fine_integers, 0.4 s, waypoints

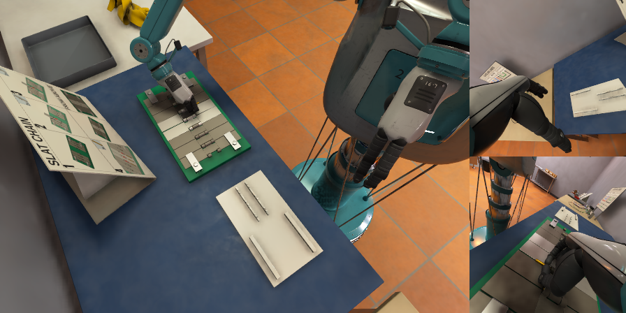R 225 -548 14, -17 13 -98, 46 89 4, 0, tips 18 37 106, 19 53 108, 7 44 63. L 341 -58 322, 0 0 -100, -100 0 0, 96, tips 15 12 123, 21 -106 124, 4 -106 125. Base. Camera 644 -133 702, -42 -26 -87, -50 87 -2
22454,-54835,1420,-6929,-28544,-1301,0,1827,3674,10622,1907,5350,10824,680,4439,6341,34127,-5765,32162,-22219,22208,11,9600,1520,1201,12309,2119,-10568,12423,408,-10622,12529,0,0,0

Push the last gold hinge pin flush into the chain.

22451,-54872,1386,-6924,-28544,-1306,732,1753,2919,10696,1804,6069,10819,680,4339,6941,34137,-5782,32154,-22214,22207,15,9600,1520,1201,12309,2119,-10568,12423,408,-10622,12529,1,1,0
